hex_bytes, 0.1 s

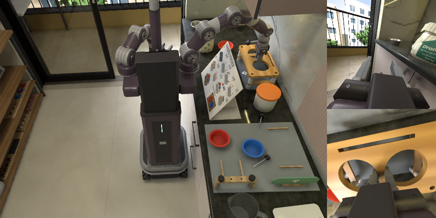R 586 1128 1351, 2 100 0, 4 0 -100, 21. L -15 1248 1695, 46 0 89, 89 1 -46, 56. Base. Camera 1260, -3 77 64, 100 4 0

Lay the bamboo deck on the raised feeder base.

80380281C8028067E6FEF800800800800800800669800800800
